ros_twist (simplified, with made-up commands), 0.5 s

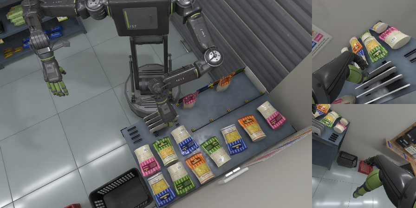R 402 -380 244, -1 1 -100, 98 19 -1, 96, tips 15 -12 123, 21 106 124, 4 106 125, -13 107 122, -28 104 102. L 562 105 93, 2 1 -100, -89 -45 -2, 14, tips 15 -32 125, 24 -61 126, 7 -61 125, -10 -40 66, -21 -39 59. Base. Camera 915 100 1170, -39 -4 -92, 1 100 -4

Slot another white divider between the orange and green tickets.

right_twist: {linear: {x: 0.000, y: 0.001, z: 0.000}, angular: {x: 0.00, y: 0.00, z: 0.00}}
right_gripper: {position: 0.096}
right_thumb: {thumb_x: 0.000, thumb_y: 0.000, thumb_z: 0.000}
right_index: {index_x: 0.000, index_y: 0.000, index_z: 0.000}
right_middle: {middle_x: 0.000, middle_y: 0.000, middle_z: 0.000}
right_ring: {ring_x: 0.000, ring_y: 0.000, ring_z: 0.000}
right_little: {little_x: 0.000, little_y: 0.000, little_z: 0.000}
left_twist: {linear: {x: 0.000, y: -0.001, z: -0.068}, angular: {x: 0.00, y: 0.00, z: 0.00}}
left_gripper: {position: 0.014}
left_thumb: {thumb_x: 0.000, thumb_y: 0.000, thumb_z: 0.000}
left_index: {index_x: 0.000, index_y: 0.000, index_z: 0.000}
left_middle: {middle_x: 0.000, middle_y: 0.000, middle_z: 0.000}
left_ring: {ring_x: 0.000, ring_y: 0.000, ring_z: 0.000}
left_little: {little_x: 0.000, little_y: 0.000, little_z: 0.000}
cmd_vel: {linear: {x: 0.000, y: 0.000}, angular: {z: 0.000}}
